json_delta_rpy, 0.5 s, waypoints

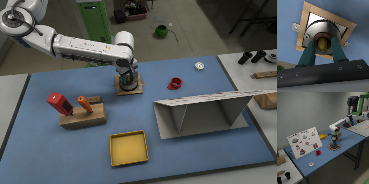R 673 226 56, 0 0 -100, 52 -85 0, 41. Base. Camera 1116 232 638, -52 6 -85, 12 99 -1

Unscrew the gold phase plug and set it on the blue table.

{"arm": {"position": {"x": 0.2, "y": 0.1, "z": -0.5}, "rotation": {"roll": 0.0, "pitch": -0.1, "yaw": 0.0}, "grip": 0.01}}
